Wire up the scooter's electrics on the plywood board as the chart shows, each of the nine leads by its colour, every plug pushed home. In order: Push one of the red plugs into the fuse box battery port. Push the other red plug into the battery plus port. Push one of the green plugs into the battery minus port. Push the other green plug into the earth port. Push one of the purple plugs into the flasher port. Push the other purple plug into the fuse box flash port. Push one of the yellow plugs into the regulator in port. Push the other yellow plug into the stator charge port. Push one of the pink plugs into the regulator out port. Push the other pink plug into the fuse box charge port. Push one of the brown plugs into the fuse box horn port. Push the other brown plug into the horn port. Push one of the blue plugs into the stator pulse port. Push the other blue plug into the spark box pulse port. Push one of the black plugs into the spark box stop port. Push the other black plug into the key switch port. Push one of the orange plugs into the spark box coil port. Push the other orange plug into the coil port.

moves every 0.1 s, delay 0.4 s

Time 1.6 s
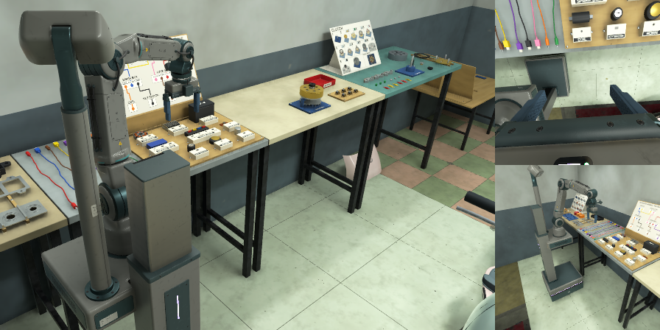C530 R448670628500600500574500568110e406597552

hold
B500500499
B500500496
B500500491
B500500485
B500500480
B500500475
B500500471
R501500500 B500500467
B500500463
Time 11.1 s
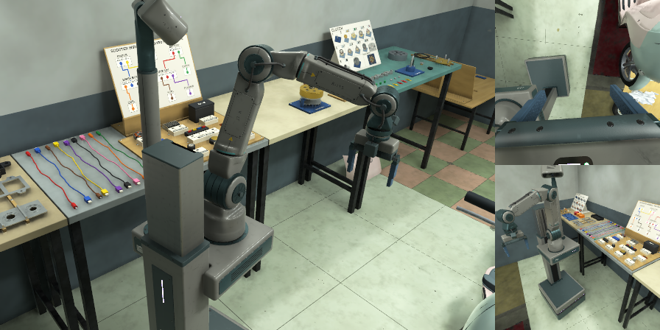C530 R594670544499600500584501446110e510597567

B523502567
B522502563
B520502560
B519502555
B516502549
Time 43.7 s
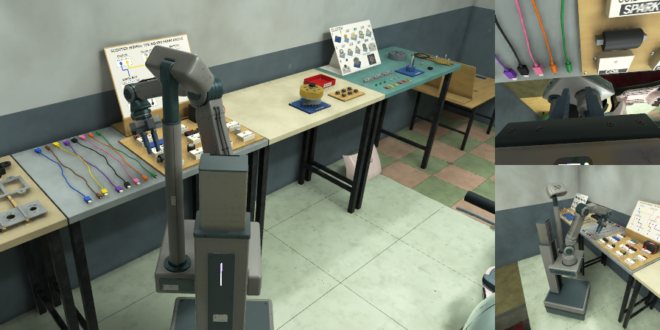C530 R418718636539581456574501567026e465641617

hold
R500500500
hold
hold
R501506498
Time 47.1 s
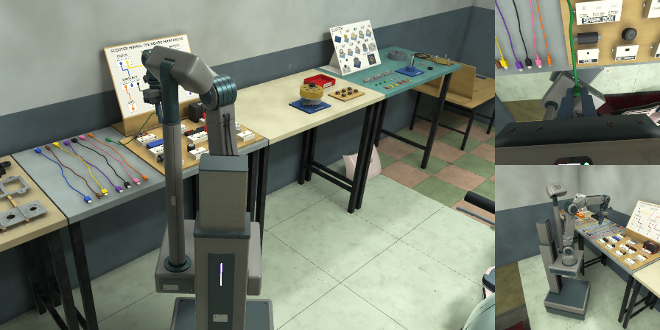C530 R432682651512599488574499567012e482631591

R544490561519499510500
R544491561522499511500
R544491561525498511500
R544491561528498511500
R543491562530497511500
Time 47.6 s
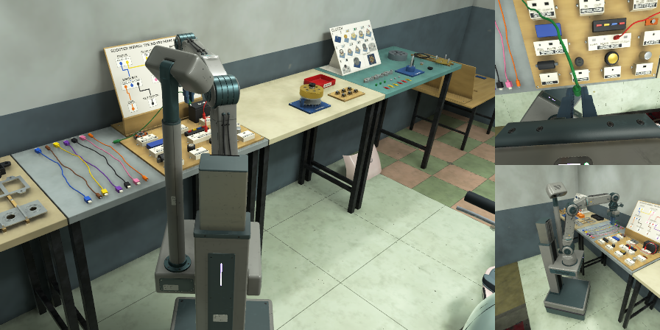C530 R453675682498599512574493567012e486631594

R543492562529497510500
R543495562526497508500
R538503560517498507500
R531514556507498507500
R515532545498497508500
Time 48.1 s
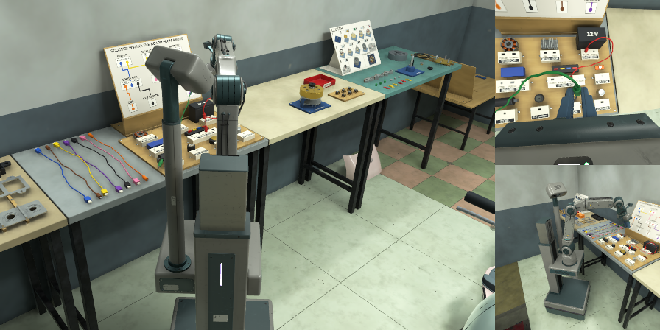C530 R473670713477582552574479564012e490632596

R499547531494497509500
R485559517491498509500
R478567509489499509500
R476571508491499508500
R477569511494499507500
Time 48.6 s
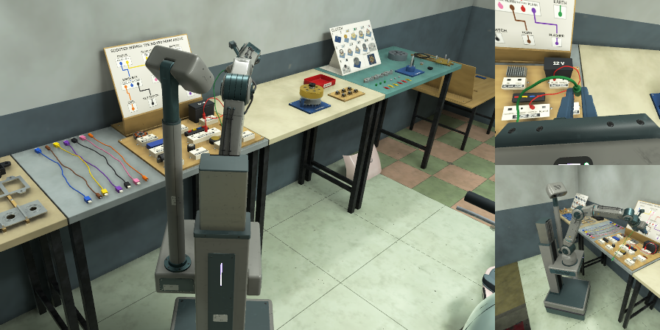C530 R487677740464569563574479565012e498639617

R476560520498500505500
R474547527500500503500
R473530530
R476515528
R482505521
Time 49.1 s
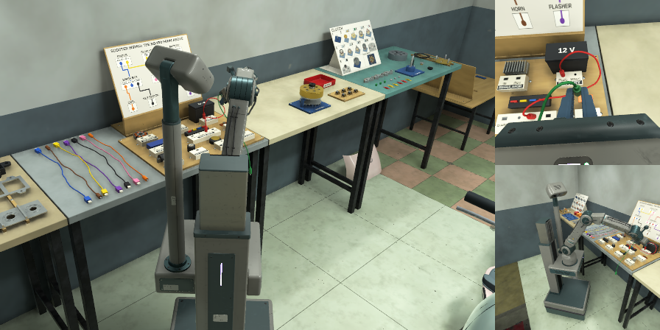C530 R476711746453572552574499568012e500647632

R488502513
R495500506
hold
hold
hold
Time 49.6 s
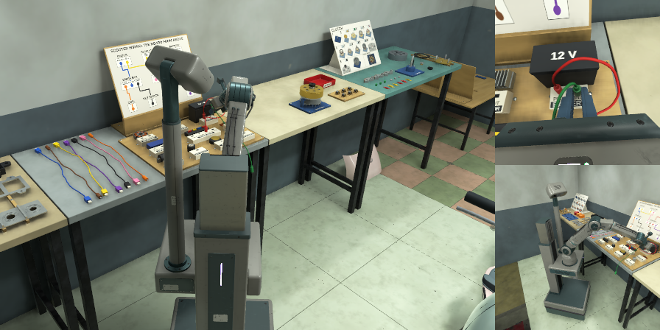C530 R464722758452571552574500568012e496656644

hold
hold
hold
hold
hold
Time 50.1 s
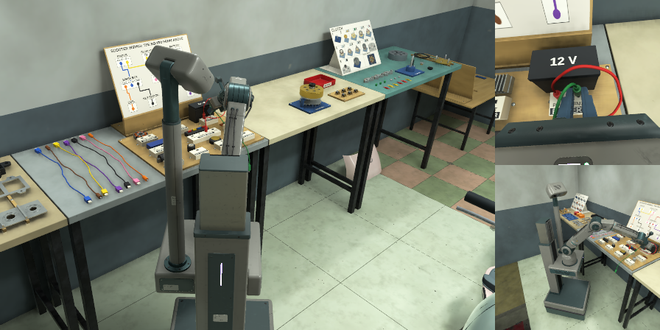C530 R463722759452571552574500568012e496656644

hold
hold
R500502500
R500503500
R500505500
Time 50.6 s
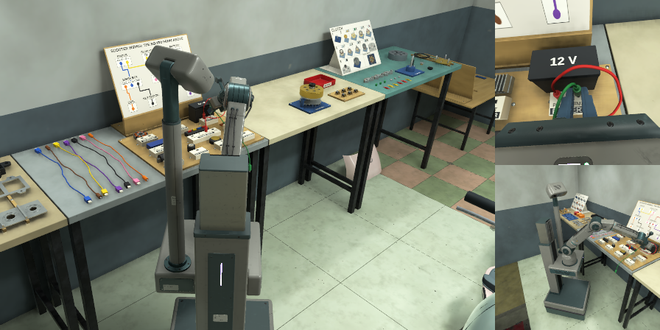C530 R463722759452571552574500568012e496656644

R500505500
R500506500
R500505500
R500504500
R500505500
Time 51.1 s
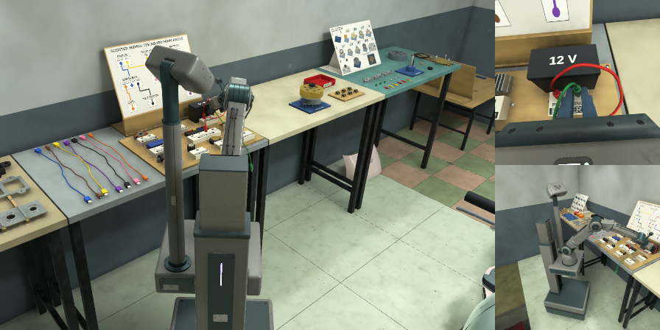C530 R463724759452571552574500567012e497657644

hold
hold
hold
hold
hold
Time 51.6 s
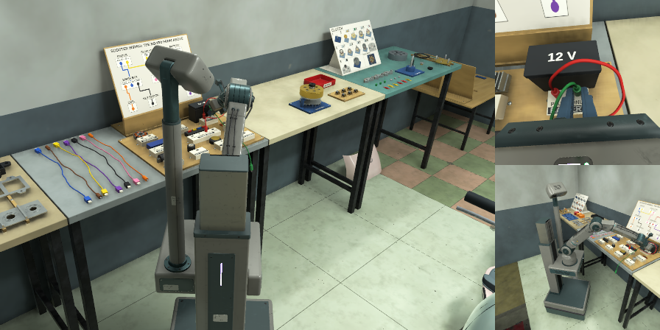C530 R463725759452570553574500568012e497657645

hold
hold
hold
hold
R500506500
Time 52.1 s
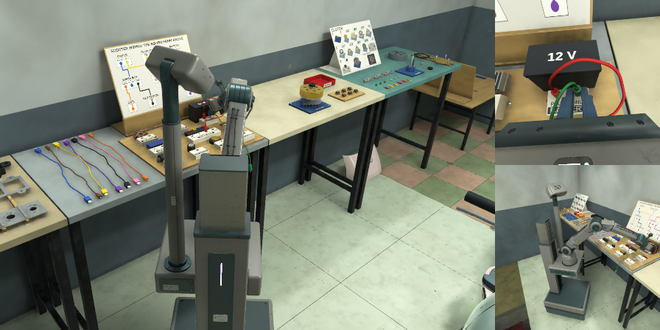C530 R463725759452570553574500568012e497657645

R500509500
R500511500
R500512500499500500500
R500512500
hold
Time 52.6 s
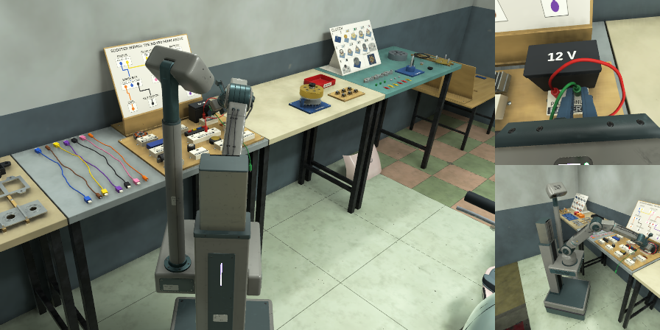C530 R464725759452570553574499567012e497657645

R500505500
R500502500
R500499500
R500498500
R500497500
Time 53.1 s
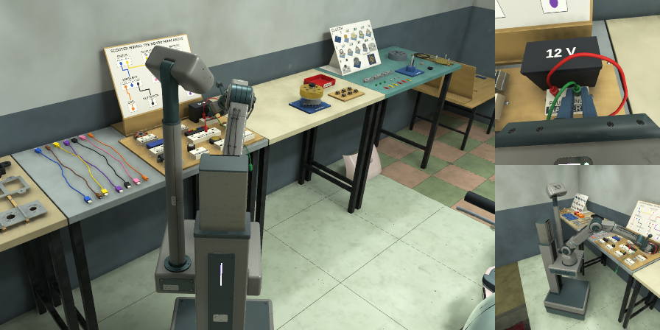C530 R464727759452569554574500567012e498658645

hold
hold
hold
R500499500500500500500
hold
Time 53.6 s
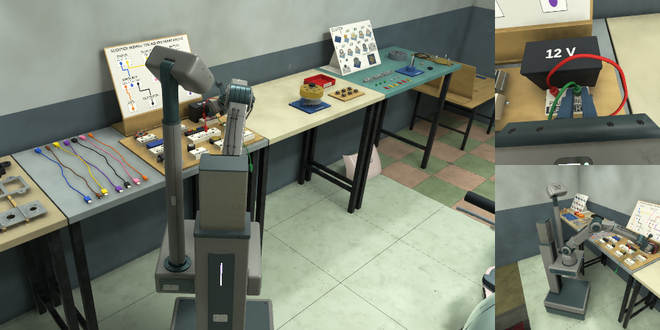C530 R464727759452571552574500568012e497658645

hold
hold
R500500500500500500500
hold
hold
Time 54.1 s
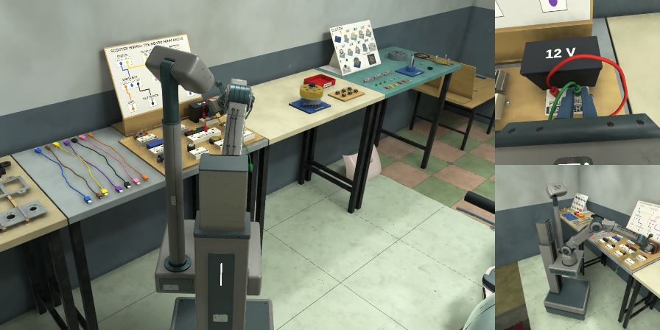C530 R463727759452571552574500568012e497658645

hold
R500500500500500500514
hold
hold
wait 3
R504493495501500501500
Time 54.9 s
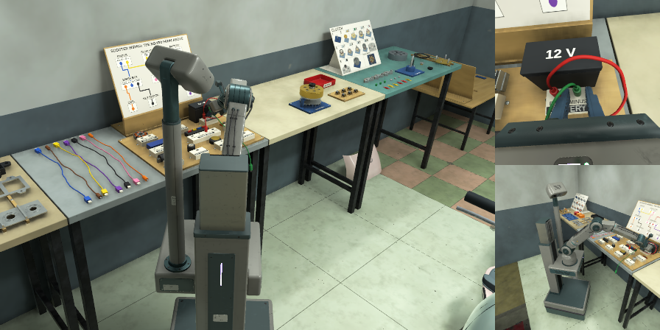C530 R463727759452571552574500568026e497658645

R508483490
R513465485498503500500
R513450484495506500500
R509438487493512500500
R504435490492516501500
R492441487494519503500
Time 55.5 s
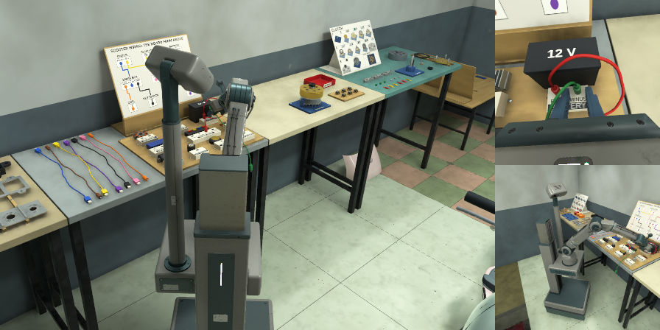C530 R466723757452570552574500567026e498654641

R482451479497520506500
R469463465500521511500
R460475455499522515500
R456487450490521518500
R456495452479519518500
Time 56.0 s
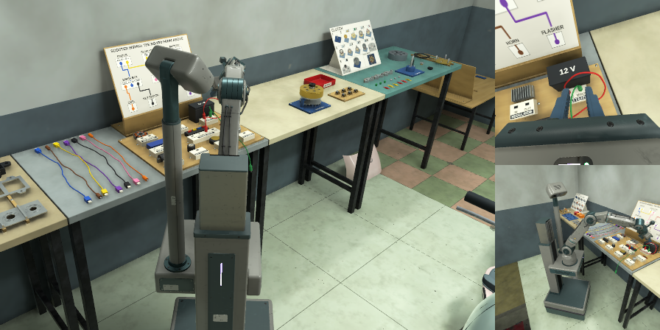C530 R467694750463575555588509546026e489644627

R461503458469516515500
R465506463463513510500
R471510469460511505500
R474515473458510501500
R477521475458509498500
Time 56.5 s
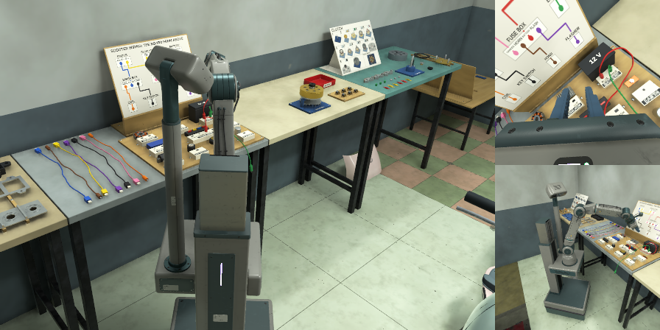C530 R448684727464577553593537508026e482635609

R481527479459509496500
R487533486461509494500
R493537493466508493500
R497532498475506495500
R500521499485503497500
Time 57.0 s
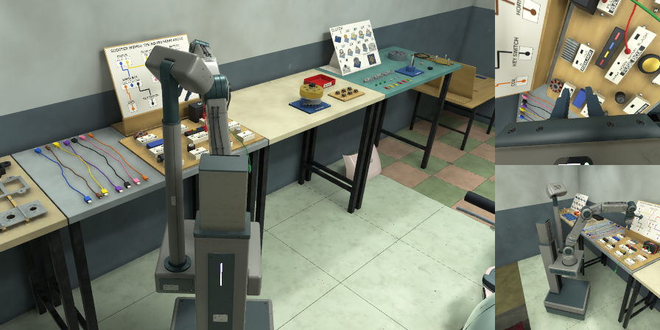C530 R435691711469595499589529465026e473646629

R501509499493501499500
hold
R500501500
hold
hold
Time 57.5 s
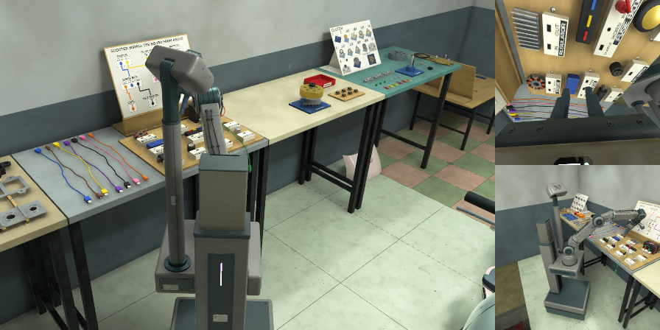C530 R432704708476589461586500448026e469662647

R501500499501500500514
R506498496505499501500
R513496491510497503500
R522493485519495505500
R529493480527493506500
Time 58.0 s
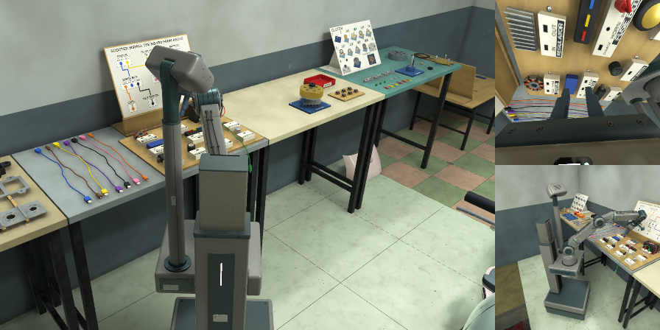C530 R432705708476588460585500448026e469662647

R535491475533490505500
R539491472536488502500
R545491469535486497500
R551491466532483492500
R557493467521480488500
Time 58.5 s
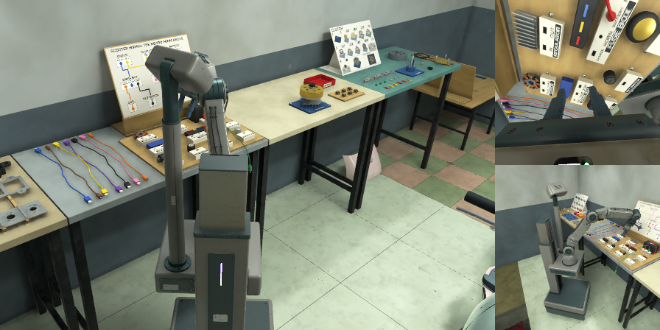C530 R442703702470594486588522458040e478640620

R560497468509477486500
R563502473501475487500
R566507477498474490500
R567513483502474495500
R566519489508474499500
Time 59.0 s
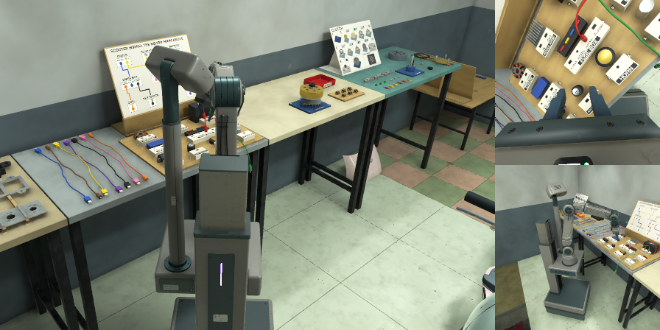C530 R467699687475593526597526500040e489630584

R562526493515476500500
R557534497519478500500
R546543500519482500500
R534551505516486500500
R519552507510491499500
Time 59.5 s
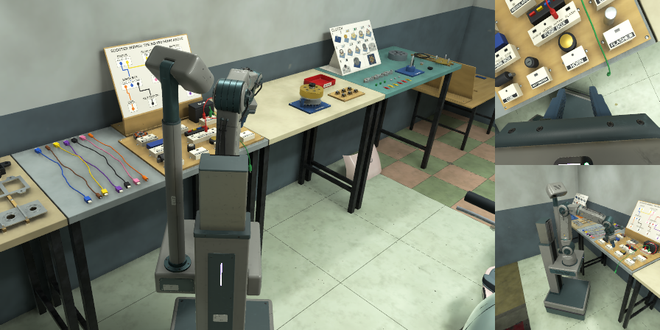C530 R500705679473594523588514545040e492630582

R508546507
R501534505
R499522503
R499512502
hold
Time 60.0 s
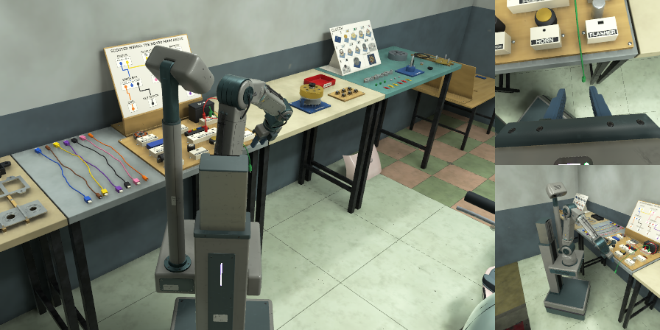C530 R518728681464585539574501567040e496632598

hold
hold
R500509504500499500488
R499519509499499500500e500507523
R497531514496500500500
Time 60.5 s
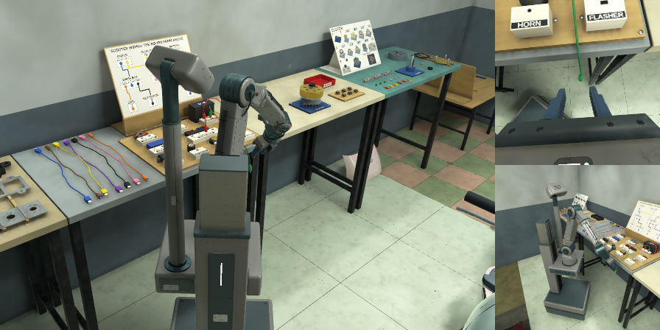C530 R518736682465585539574500567040e496633602

R494535515495500500500
R494530513496500500500
R495520508
R497509503
hold
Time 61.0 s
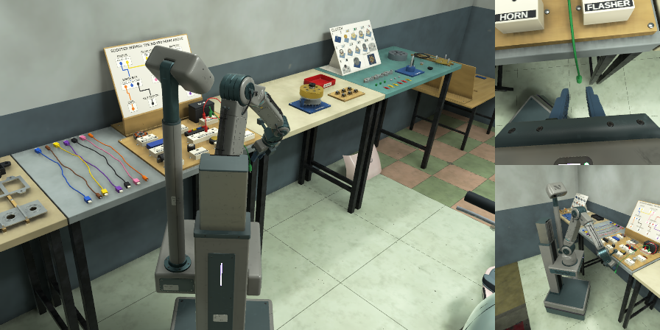C530 R516747687464587535574503567028e496637614

R500500500
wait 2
R498506502
R496511504
R494515506
R494514506
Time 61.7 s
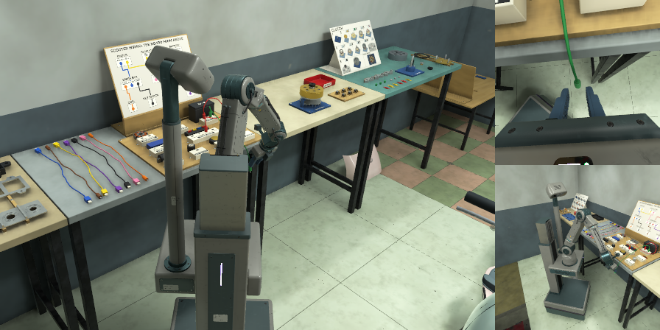C530 R515752689464587534574504567028e497639619

R496511504
R498507503
R499502501
hold
hold
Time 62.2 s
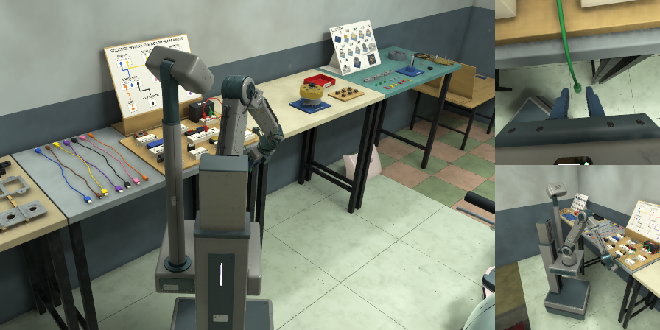C530 R512758691464587534574504567028e497642624

R500500500500500500472
hold
hold
hold
hold
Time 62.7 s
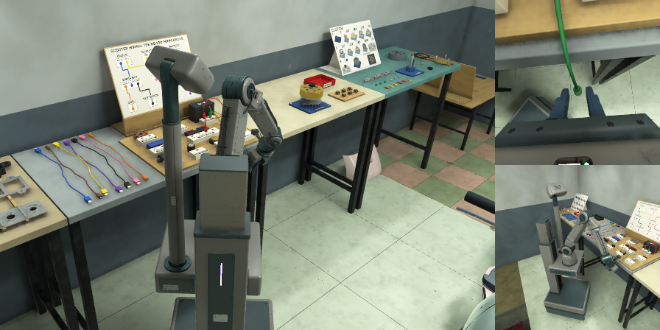C530 R512759691464587534574504567019e497642624

hold
R501492500
R502481500
R504462500
R505447500
R507435501500500501500
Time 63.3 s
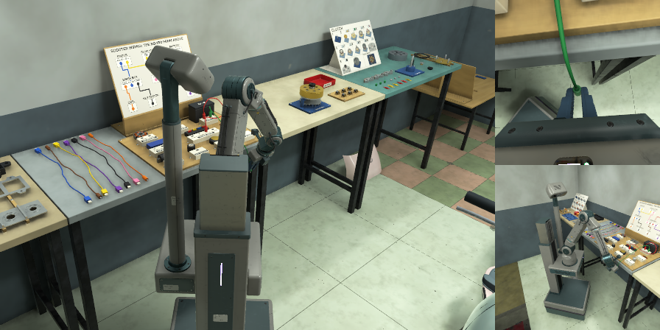C530 R512758691464587534574504567012e497642624

R507431502500500502500
R506430505501500503500
R503431509502500504500
R499437519506500503500
R494447530509500502500
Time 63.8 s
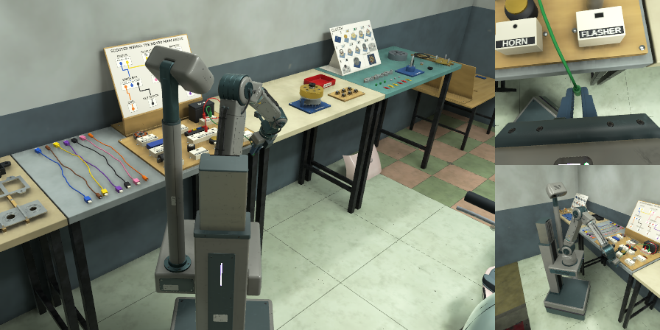C530 R515731692464587534574505567012e495635609

R485465543513500501500
R479482553515500501500
R475499558512500501500e494509530
R475512558506500502500e493514541
R476529548500500503500
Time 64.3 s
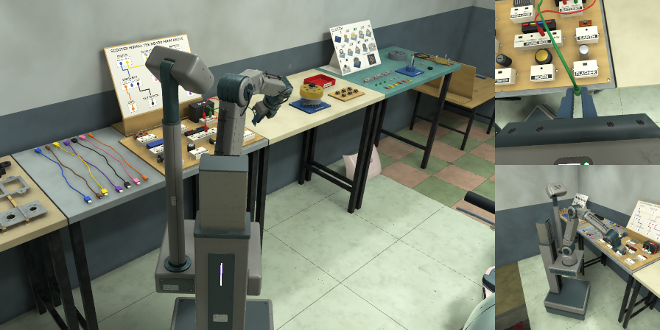C530 R513702703460581544574500568012e494634603

R480540536496500503500
R479541530
R475537531498501501500
R474525530
R478514526
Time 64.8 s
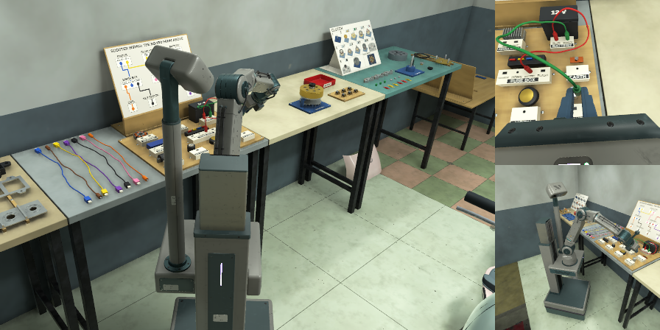C530 R500710728457576549574498568012e491640622

R484505519
R489502512
R495501506
hold
hold
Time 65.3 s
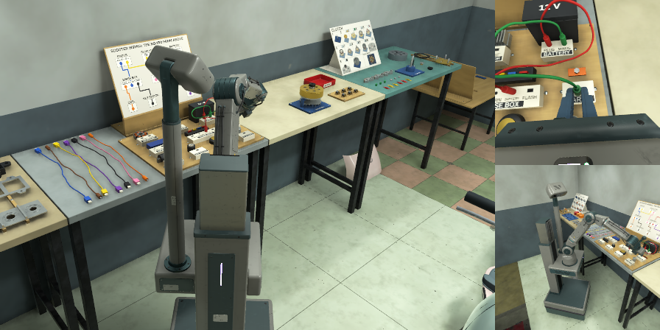C530 R489722741457577548574500567012e488648634

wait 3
R500501500500500501500
R500503500
R500505500500500501500
R500505500
R501505500
